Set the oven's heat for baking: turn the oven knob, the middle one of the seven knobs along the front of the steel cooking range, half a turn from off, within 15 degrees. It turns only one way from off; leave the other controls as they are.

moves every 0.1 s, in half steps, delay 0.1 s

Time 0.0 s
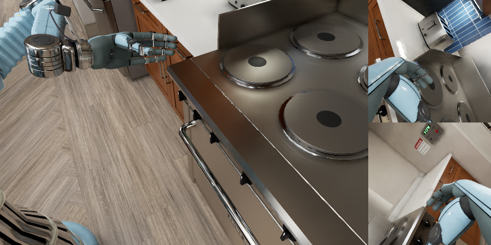C547 R454605250566504575575505434108t516523626i525655627m507655627r489656622l472656603e343654225 L480581388594501467470464412108t516477626i525345627m507345627r489344622l472344603e397575434

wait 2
Lr499512503l500503502
Lr499548501l502530515
Li501500500r500579477l507571508
Lr502574450l509586472
Lr502541456l504559448
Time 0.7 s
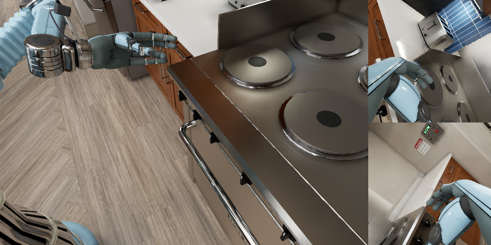C547 R454605250565504575575505434108t516523626i525655627m507655627r489656622l472656603e343654225 L480581388594501467470464412108t516477626i525345627m507345627r488412612l477399617e397575434

Lr501513474l501523456
Lr501502495l500503479
Lt500500499r501501497
Lr501501497
Lt500497500i500504500m500503500r500500496l501499498
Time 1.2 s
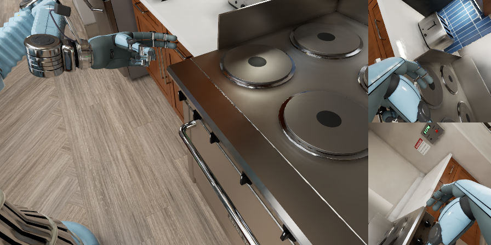C547 R454605250565504575575505434108t516523626i525655627m507655627r489656622l472656603e343654225 L480581388594501467470464412108t516476626i526345627m507345627r491437575l479440564e397575434

L499504504492500498500t500493502i500512500m500512500
L500508508483498495500t500490502i500512500m500512500
R502500501 L500518515469496491500t500490500i500512500m500512500l501500500
R502500499 L502530515455496490500t500487500i500512500m500512500
R502498499 L503542511445498489500i500512500m500512500
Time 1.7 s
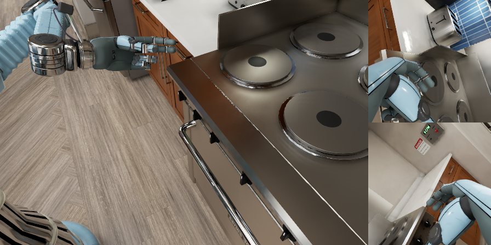C547 R454605250565504575575505434108t516523626i525655627m507655627r489656622l472656603e343654225 L480584390595491470469451419088t516465628i526360627m506359627r491437572l479439563e396579435

R504498499 L503548503440498492500i500512500m500512500
R507500498 L505552491440498494500t500495498i500512500m500512500
R507500496 L508556479440500498500t500496499i500512500m500512500
R507500498 L510560470440502500500t500489500i500511500m500512500e494544498
R507498498 L511560460439504502500t500488500i500505500m500505500
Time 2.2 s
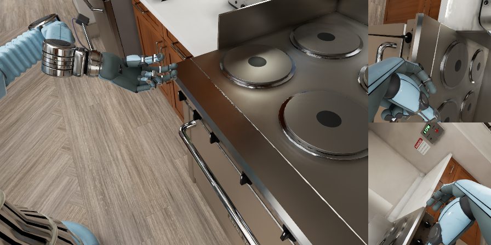C547 R455605249565504576575505434108t516523626i525655627m507655627r489656622l472656603e344654225 L482597389594471483466416457058t516454628i526380627m506379627r491437572l479439563e392594438

R507500498 L512558449439504504500t500488500i500504500m500504500
R507500496 L514556442439504504500t500488499
R509500496 L516554434440506506500t500498500i500504500m500504500r500500499l501500499
R509500496 L515550430440506506500t500499500i500501500m500501500l501500500
R507500498 L516544426440504508500t500497500i500502500m500502500e520566472
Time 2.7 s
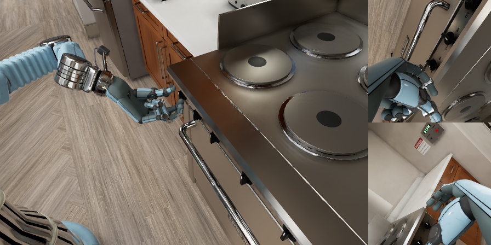C547 R458605248565504576575505434108t516523626i525655627m507655627r489656622l472656603e346654225 L486612374595469498469406511037t516440627i526387627m506386627r491437572l480439562e393609435

R507500498 L519540422440504508500t500489499i499505499m500505499r500500496l500500497
R509500496 L523534423440502508500t500501500i500499500m501500500r499500500l500500501
R509498496 L525528424440502508500t500500499i500497500m500498500r500500501
R507498496 L531522426440500506500l501500502
R507500496 L536518429441496504500t500499500m500498500
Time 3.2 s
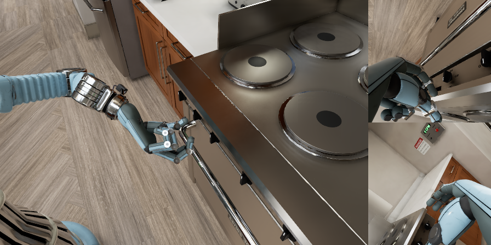C547 R460604247565504576575505434108t516523626i525655627m507655627r489656622l472656603e348653225 L492622354597479513476426562034t516437627i526386627m507387627r491437572l479439563e399630424

R507500498 L543514435441492504500e512578420
R507500498 L549510441439490502500e509572413
R505498497 L557504451440486498500
R505498497 L565502460443484497500
R502498499 L562498471450484494500
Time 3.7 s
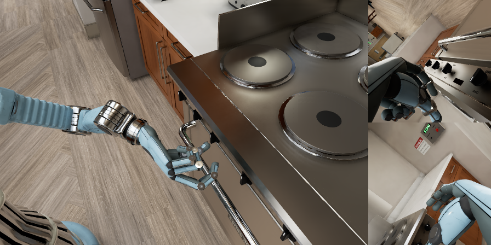C547 R462605247565504576575505434108t516523626i525655627m507655627r489656622l472656603e349653224 L506626339595493531469470590034t516436627i526386627m507385627r491437572l480439563e403652400

R502500499 L555496482460484493500
L542496491472486494500e499526415
L530498498481490495500e496518432
R500500500 L515500500490494497500
hold
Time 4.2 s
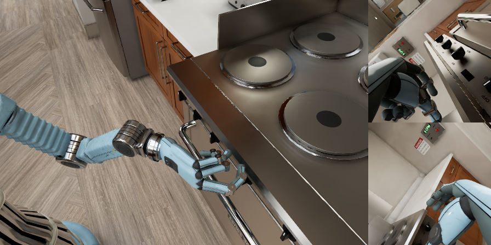C547 R463605246565504575575505434108t516523626i525655627m507655627r489656622l472656603e350653224 L518625335591500542458500591034t516436627i526386627m507385627r491437572l480439563e404661375

hold
hold
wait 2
R500502500 L500502500e498506491
R500514500e508524517 L502514501e492522461
R502530499e514550531 L502530501e490540437
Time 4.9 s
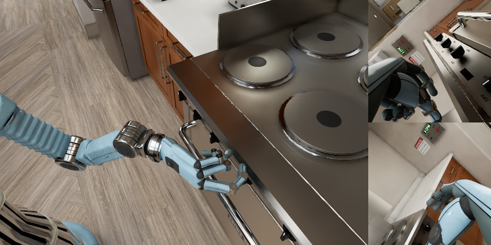C547 R463605246565504575575505434108t516523626i525655627m507655627r489656622l472656603e350653224 L518625335590500543457500590034t516436627i526386627m507385627r491437572l480439563e403662373

R502544499e516564533 L502546501e490552433
R502554501501500502500e514568533 L500554500e490554437
R499554502e510564530 L500552500e492552448
R500544500e511556520 L500544500e499546460
R500538500e511552511 L500538500e503544468
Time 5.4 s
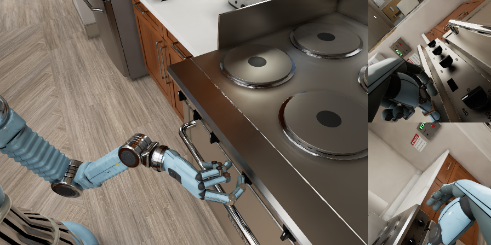C547 R463617246566504575575507434108t516523626i525655627m507655627r489656622l472656603e353669233 L518638335590500543457500590034t516436627i526386627m507385627r491437572l480439563e400675358

R500538500e511552511 L500538500e503544468
R499538502e513552514 L498540499e503544468
R499536502e513552514 L498536499e505542468
R498534501e515550514 L499534502e507542469
R498528501499500498500e520550512 L499528502e509540467
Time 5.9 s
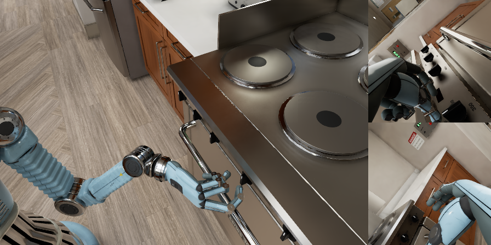C547 R463628246566504575575507434108t516523626i525655627m507655627r489656622l472656603e357683237 L518649335590500543457500590034t516436627i526386627m507385627r491437572l480439563e401687349

R498516501e525542509 L498514501e513532466
R498502501e519522507 Le509514474
Re507504506 L498496499
hold
hold
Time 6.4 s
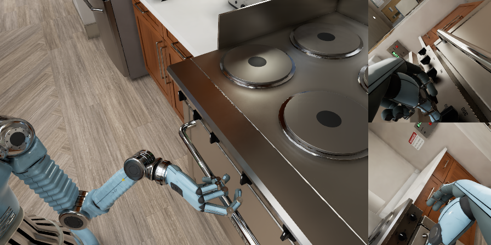C547 R463632246566504575575505434108t516523626i525655627m507655627r489656622l472656603e361692239 L518652335590500543457500590034t516436627i526386627m507385627r491437572l480439563e403693342

hold
Lt500497499i500505500m500505500
R498500499 L506500502e503502511
L509502505t500496499i500505500m500505500e507504521
L511502505i500501500m500501500r500500499e506504522
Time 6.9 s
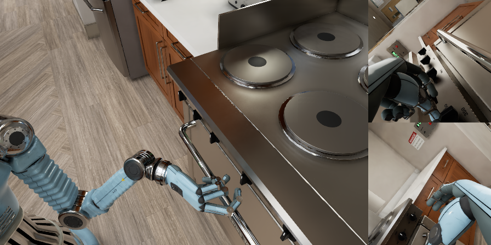C547 R463632246566504575575505434108t516523626i525655627m507655627r489656622l472656603e361691239 L519653335590500543457500590029t516434627i526389627m507389627r491437572l480439563e403693343

L510502503i500501500m500501500e506502522
L510500503501500498500t500498500i500502500m500502500e506502522
L509500505t500494499i500504499m500504499r499500496l500500497e506502522
L511502505t500491499i499506499m500505499r499501496l501500496e508500523
L509502505t500501501i500499500m500499500r500500501l501500501e507498521
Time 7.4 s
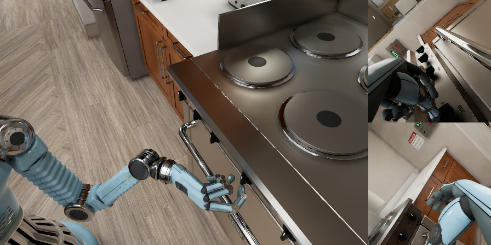C547 R463632246566504575575505434108t516523626i525655627m507655627r489656622l472656603e361692239 L521653337590500543457500590021t516430626i526393627m507392627r491437571l479439562e406693349

L510502503t500504502m500497501l501500502e506498514
R500500500 L510500503
L511500505l500500501
L509500507t500500499
L509498507t500499500
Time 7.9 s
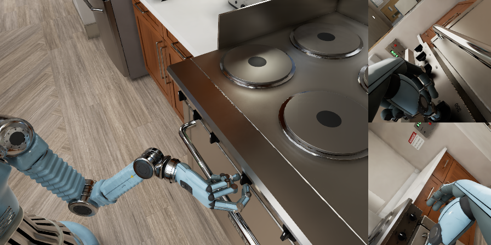C547 R463632246566504575575505434108t516523626i525655627m507655627r489656622l472656603e361691239 L524653338590500543457500590022t516430628i525392627m507391627r491437572l479439562e408693353

L509498505t500501501
L509500505t500500501l501500500e509498513
L509500505t500491499i500505501m500504501e507498519
L500500500t500489497m500504501e501500498
Lt499500500i500505500m500504501e499500489
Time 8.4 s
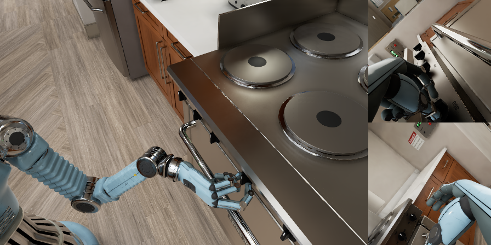C547 R463632246566504575575505434108t516523626i525655627m507655627r489656622l472656603e361692239 L526653338590499543457500590020t516429628i526393627m507393626r491437572l479439563e409693355

Lt500503500i500505500m500504501
L500498500i500505499m500504501
Li500505500m500504501
L501498502i500505500m500505501
Li500505500m500505500
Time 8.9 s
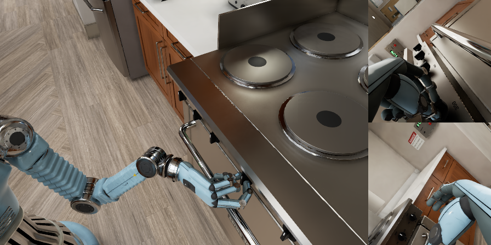C547 R463632246566504575575505434108t516523626i525655627m507655627r489656622l472656603e361692239 L526653338590499543457500590013t516430628i526401627m507399627r491437572l479439563e409693354

Li500504500m500505500
Lt500498500i500501500m500500501
L499498502t501491497i499504498m499503499r499500497l501500498
Lt501483494i498508497m499506497r500501496l501500496
Lt502481492i497511496m499509496
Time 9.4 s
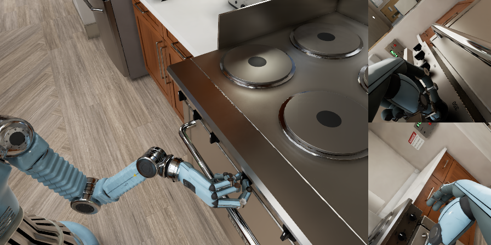C547 R463632246566504575575505434108t516523626i525655627m507655627r489656622l472656603e361692239 L526653338590499543457500590007t516428628i526405627m507404627r491437571l480439562e409693354

Lt501487495i498508497m500506498r500500496l501500497
L500498500t501486494i497511497m500509498r499500496l501500497
Lt501487494r499500496l500500497
Lt501485493i497511497m499509498r499500496l500500497
Lt502482492i497512496m499510497r500500496l500500497
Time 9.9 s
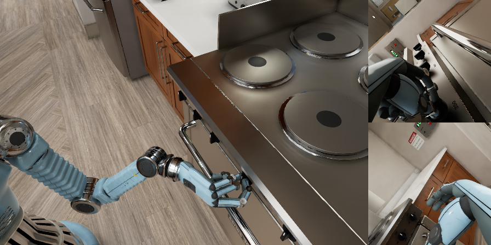C547 R463632246566504575575505434108t516523626i525655627m507655627r489656622l472656603e361692239 L526653338590500543457500590004t516427627i525406627m507405626r491438565l479439556e409693354

L498496501t502480491i497512496m499511497r500500496l500500497
Lt502482492m499510497l500499497
Lt502480492m498511497r500499498l500499497
Lr499498498
L498496501502498501500
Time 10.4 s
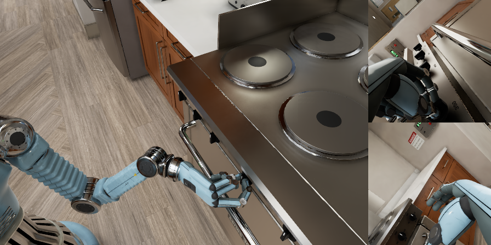C547 R463632246566504575575505434108t516523626i525655627m507655627r489656622l472656603e361692239 L526653338590500543457500590004t516427626i525407627m507406626r491438560l478438551e409693354

L498496501511498505500t502480491r499498499e513496514
L498498499523498513500e527488538
L498498499540500519500e548476553
L498498501553500525500e566462568
L498500501562500530500i497514495r500499499e586436603
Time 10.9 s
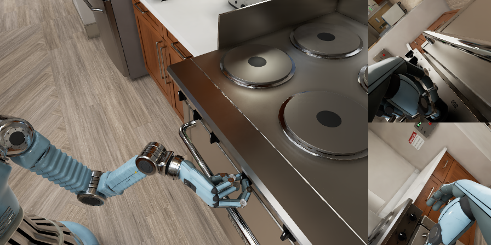C547 R463632246566504575575505434108t516523626i525655627m507655627r489656622l472656603e361691239 L526654338590500543458481589004t517427627i526405627m506408626r490436558l478438551e415690361

L497500503566498533500e594414596
L497500503566498533500e589406560
L497500503566500533500e586396542
L497500503566502533500t497480491i495516493e584386534
L496500505568502533500e577380515
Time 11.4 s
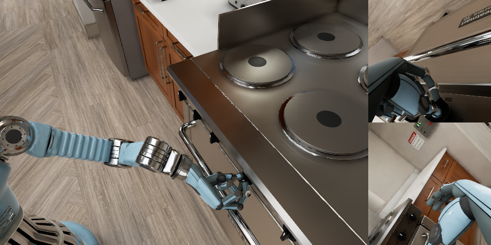C547 R463632246566504575575505434108t516523626i525655627m507655627r489656622l472656603e361692239 L526654338590500544473420555004t520427626i528405629m506408627r490436558l478438551e442662382

L498498506568500533500e568382494
L498496506566500533500e559388475
L498496506565500535500e549398458
L499496504565500535500e540408445
L501494504566502533500e532418436
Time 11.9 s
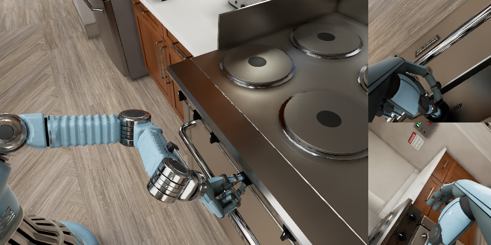C547 R463632246566504575575505434108t516523626i525655627m507655627r489656622l472656603e361692239 L525655339590500544498400503004t519426626i530406629m506407628r490436558l478438551e455639378

L501494504567502535500t497482492m499510494e525426430
L501494504567502535500e520422420
L501496502565500535500e512424412
L503494503565500535500e502440403
L503494503565500535500i492516492m501511494e495464399
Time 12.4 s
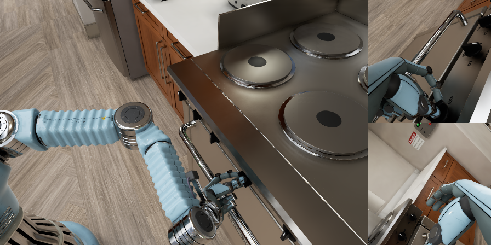C547 R463632246566504575575505434108t516523626i525655627m507655627r489656622l472656603e361692239 L524654340590499544526420445003t517426626i530406628m504407627r490436558l478438551e461618359

L503494503565502535500e488486399
L504494501565502535500e483506402
L502494499566502533500e479524409
L503496497564502532500e476540421
L505496497560502531500t502479492e478548436
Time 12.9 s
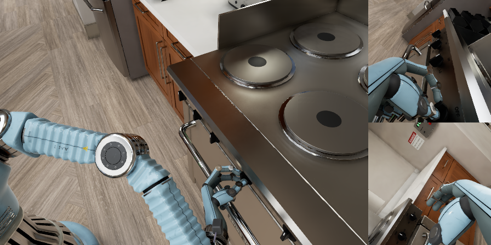C547 R463632246566504575575505434108t516523626i525655627m507655627r489656622l472656603e361692239 L524653341590500544543477413004t515428627i530408626m504408626r490436558l478438551e458615334

L505496497553502527500e481544455
L505498497540502521500
R499498502 L505500497527502516500
L505500497514502508500e493514488
hold
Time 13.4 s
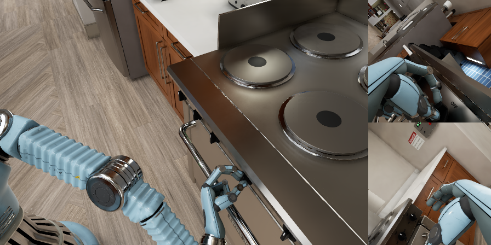C547 R463632246566504575575505434108t516523626i525655627m507655627r489656622l472656603e361692239 L524652341589500545544523413004t515429627i529408626m504409626r490436558l478438551e454624324

hold
Lt503480492
L503502497t501491497i496506498m501504498
L499502496t500501500i500499500m500499500
L497502495t500503500i501497500m499497500
L490504491t500504502i501495500m499496500e494490490
